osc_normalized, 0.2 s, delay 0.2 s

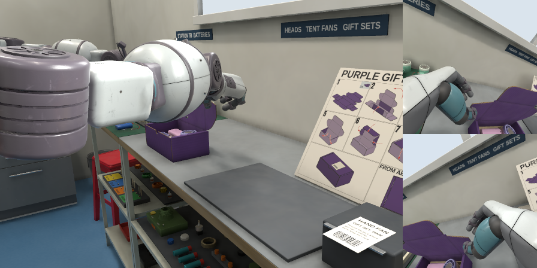R 806 -180 176, 12 81 -58, 99 -14 0, 30, tips 21 33 153, 30 83 154, 6 84 154. L 808 184 177, 10 -81 -58, -99 -12 0, 30, tips 22 -33 153, 30 -83 155, 6 -83 154. Base. Camera 283 -1086 368, 44 86 -26, 88 -47 -6

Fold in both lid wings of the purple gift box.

[0.002, 0.019, -0.009, 0.000, 0.000, 0.000, 0.50, 0.000, 0.000, 0.000, 0.000, 0.000, 0.000, 0.000, 0.000, 0.000, -0.002, -0.015, -0.009, 0.000, 0.000, 0.000, 0.49, 0.000, 0.000, 0.000, 0.000, 0.000, 0.000, 0.000, 0.000, 0.000, 0.000, 0.000, 0.000]
